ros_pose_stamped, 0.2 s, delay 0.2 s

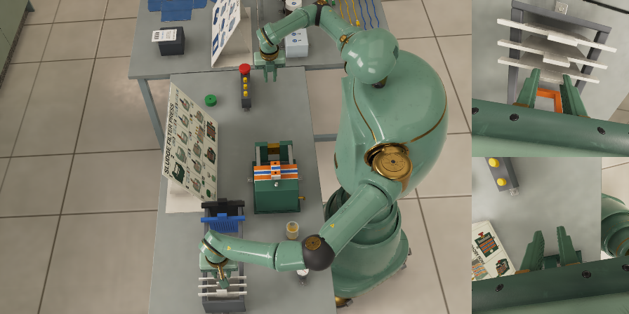R 359 -345 239, -1 -1 -100, -100 0 1, 20. L 560 385 133, 0 0 -100, 100 -1 0, 31. Base. Camera 423 970 1584, 5 -58 -81, -100 2 -7
right_pose: {position: {x: 0.3588, y: -0.3446, z: 0.2394}, orientation: {x: 0.706, y: -0.708, z: 0.000, w: 0.006}}
right_gripper: {position: 0.0204}
left_pose: {position: {x: 0.5599, y: 0.3847, z: 0.1326}, orientation: {x: 0.711, y: 0.703, z: 0.001, w: 0.001}}
left_gripper: {position: 0.0309}
base: {forward: 0.0000, left: 0.0000, turn_left: 0.000}

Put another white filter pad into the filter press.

right_pose: {position: {x: 0.3587, y: -0.3445, z: 0.2394}, orientation: {x: 0.706, y: -0.708, z: 0.000, w: 0.006}}
left_pose: {position: {x: 0.5605, y: 0.3848, z: 0.1692}, orientation: {x: 0.711, y: 0.703, z: 0.002, w: 0.002}}
left_gripper: {position: 0.0003}
base: {forward: -0.0001, left: 0.0000, turn_left: 0.000}
